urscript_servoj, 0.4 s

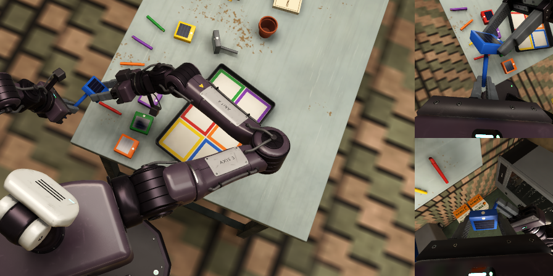R joints 1 78 -18 116 -37 24 89, 442 -191 185, 28 81 -52, -60 57 56, 59. L joints 97 18 -108 103 -46 4 -75, 428 -101 165, 2 -46 -89, -94 -30 14, 9. Torso joints 770. Camera -97 -175 1561, 22 -18 -96, -34 -94 10
servoj([0.0099, 1.3678, -0.3141, 2.0305, -0.6470, 0.4152, 1.5555]) # right
rq_move(118) # right
servoj([1.6905, 0.3177, -1.8815, 1.7922, -0.7973, 0.0745, -1.3060]) # left
rq_move(235) # left
set_torso([0.770])

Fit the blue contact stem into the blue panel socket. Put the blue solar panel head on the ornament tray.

servoj([0.0112, 1.3666, -0.3148, 2.0287, -0.6479, 0.4157, 1.5546]) # right
rq_move(146) # right
servoj([1.6929, 0.3134, -1.8815, 1.7916, -0.7965, 0.0644, -1.3065]) # left
rq_move(255) # left
